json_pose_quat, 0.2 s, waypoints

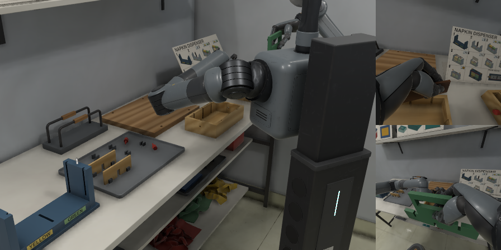R 396 -158 354, -36 56 -75, 84 54 0, 6, tips 17 34 124, 24 57 125, 6 57 125, -13 55 121. L 608 4 141, 51 -50 -70, -70 -72 1, 0, tips 17 -39 124, 24 -55 125, 6 -54 125, -13 -54 120. Base. Camera -870 828 708, 82 -39 -41, -42 -91 1
{"right": {"position": [0.396, -0.158, 0.354], "rotation": [0.310, -0.448, -0.822, -0.169], "gripper": 0.006, "thumb": [0.017, 0.034, 0.124], "index": [0.024, 0.057, 0.125], "middle": [0.006, 0.057, 0.125], "ring": [-0.013, 0.055, 0.121]}, "left": {"position": [0.608, 0.004, 0.141], "rotation": [0.149, 0.853, -0.346, 0.360], "gripper": 0.000, "thumb": [0.017, -0.039, 0.124], "index": [0.024, -0.055, 0.125], "middle": [0.006, -0.054, 0.125], "ring": [-0.013, -0.054, 0.120]}, "base": [0.000, 0.000, 0.000]}

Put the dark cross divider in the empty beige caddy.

{"right": {"position": [0.374, -0.158, 0.353], "gripper": 0.000, "thumb": [0.020, 0.062, 0.113], "index": [0.023, 0.039, 0.118], "middle": [0.006, 0.051, 0.122], "ring": [-0.013, 0.051, 0.119]}, "left": {"position": [0.604, 0.006, 0.143], "rotation": [0.137, 0.865, -0.316, 0.365], "thumb": [0.020, -0.066, 0.112], "index": [0.023, -0.038, 0.118], "middle": [0.006, -0.044, 0.120], "ring": [-0.013, -0.052, 0.119]}}
